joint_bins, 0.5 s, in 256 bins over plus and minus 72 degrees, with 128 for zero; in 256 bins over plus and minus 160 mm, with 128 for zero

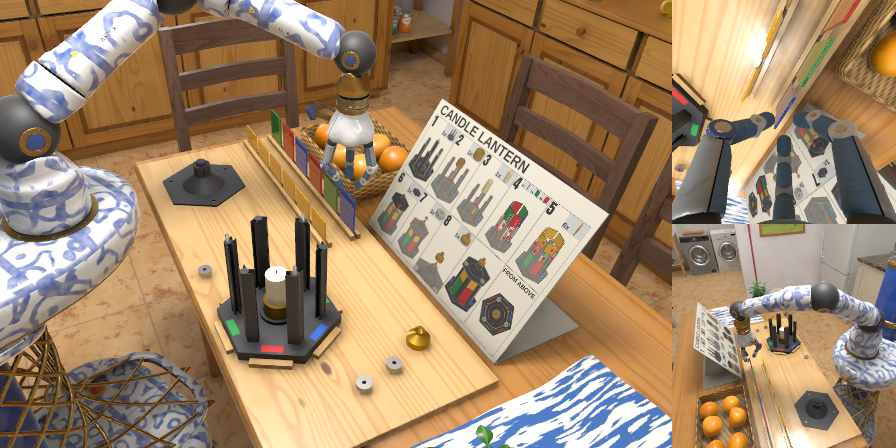R joints 9 53 -53 79 43 69 -40, 486 -345 140, -1 0 -100, 90 -43 0, 25, tips 0 -21 146, 18 10 147, -18 10 146. Torso joints 500. Base. Camera -291 -900 763, 63 47 -61, 62 -79 3

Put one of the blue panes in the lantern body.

129 131 131 128 130 125 128 28 128 132 128 124 125 128 131 127 128 128 128 128 128
